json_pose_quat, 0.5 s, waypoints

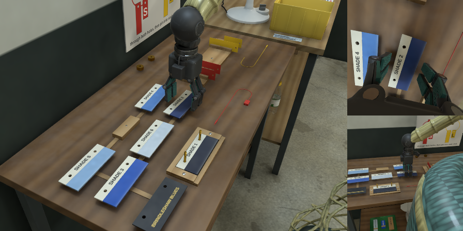R 662 30 34, 0 -1 -100, -100 6 0, 76. Camera 340 752 580, 35 -71 -61, -89 -46 3
{"arm": {"position": [0.662, 0.030, 0.034], "rotation": [0.003, 0.685, -0.729, 0.001], "gripper": 0.076}}

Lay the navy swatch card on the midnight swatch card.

{"arm": {"position": [0.661, 0.030, 0.031], "rotation": [0.002, 0.681, -0.732, 0.001], "gripper": 0.044}}
